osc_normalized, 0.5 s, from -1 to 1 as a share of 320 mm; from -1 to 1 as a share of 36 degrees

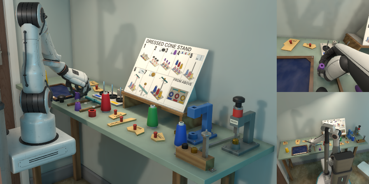R 450 320 836, 17 38 -91, 92 -40 0, 22, tips 22 45 176, 33 88 177, 9 89 178, -14 57 88, -30 56 79. Base. Camera -618 -1506 1490, 61 74 -30, 77 -64 0

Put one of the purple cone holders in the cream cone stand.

[0.003, 0.000, 0.059, -0.002, 0.001, -0.028, 0.90, 0.000, 0.000, 0.000, 0.000, 0.000, 0.000, 0.000, 0.000, 0.000, -0.002, 0.004, -0.015, -0.003, 0.004, -0.010, 0.000, 0.000, 0.000]
